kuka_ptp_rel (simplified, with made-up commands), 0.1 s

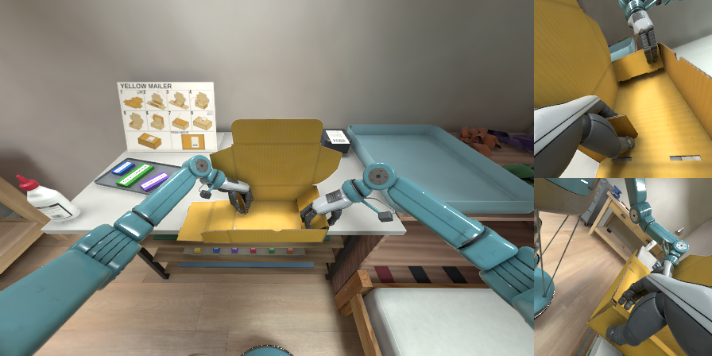R joints 49 43 -48 97 90 -73 -52, 444 -160 955, 1 6 -100, 2 100 6, 42, tips 15 20 125, 21 78 126, 4 78 125. L joints 54 18 -42 63 76 -74 -35, 532 82 917, -24 -14 -96, -46 89 -2, 0, tips 16 -38 124, 21 -52 126, 5 -51 123. Torso joints 366. Base. Head 0 42. Camera 130 0 1429, 74 0 -67, 0 -100 0

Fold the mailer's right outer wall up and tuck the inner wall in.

R: PTP_REL {A1 -0.22, A2 0.05, A3 0.02, A4 -0.03, A5 -0.05, A6 0.13, A7 -0.19}
R: GRIP(34.4)
R: SET_thumb({thumb_x 0.5, thumb_y 2.2, thumb_z -1.9})
R: SET_index({index_x -0.1, index_y -6.7, index_z -1.1})
R: SET_middle({middle_x -0.1, middle_y -2.8, middle_z -1.0})
L: PTP_REL {A1 -0.01, A2 0.01, A3 -0.01, A4 0.05, A5 -0.01, A6 0.00, A7 0.04}
